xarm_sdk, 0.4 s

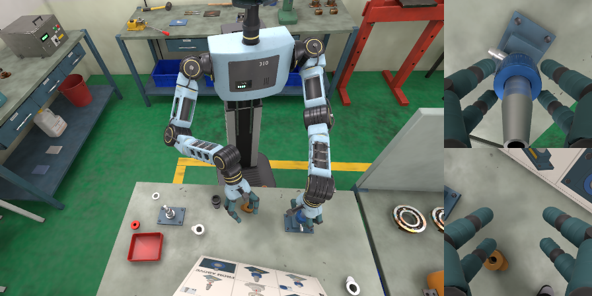R 583 -123 162, 52 17 -84, 31 -95 0, 47, tips 19 -32 131, 19 32 131, -19 32 131, -19 -32 131. L 603 95 96, 1 0 -100, -96 -28 -1, 43, tips 19 30 131, 19 -30 131, -19 -30 131, -19 30 131. Base. Camera 870 -186 923, -61 2 -79, 13 99 -7
right.set_servo_cartesian([583.1, -123.5, 161.7, -179.9, -33.0, 17.9])
right.set_gripper_position(361)
right.move_thumb(18.6, -31.6, 131.2)
right.move_index(18.6, 31.9, 131.2)
right.move_middle(-18.6, 31.9, 131.2)
right.move_ring(-18.6, -31.9, 131.2)
left.set_servo_cartesian([603.4, 94.6, 96.1, -179.4, 0.0, -73.7])
left.set_gripper_position(327)
left.move_thumb(18.5, 29.5, 131.3)
left.move_index(18.6, -29.6, 131.4)
left.move_middle(-18.6, -29.8, 130.7)
left.move_ring(-18.6, 29.6, 131.0)
base.move(0.0, 0.0, 0.0)

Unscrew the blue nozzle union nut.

right.set_servo_cartesian([583.1, -123.3, 161.8, -179.9, -33.0, 17.9])
right.move_thumb(18.6, -31.8, 131.3)
right.move_index(18.6, 32.0, 131.5)
right.move_middle(-18.6, 32.0, 131.5)
right.move_ring(-18.6, -32.0, 131.4)
left.set_servo_cartesian([603.1, 94.7, 96.3, -179.9, 0.2, -128.3])
left.set_gripper_position(328)
left.move_index(18.6, -29.5, 131.5)
left.move_middle(-18.6, -30.6, 130.7)
left.move_ring(-18.6, 30.2, 131.0)
base.move(-0.2, 0.0, 0.0)
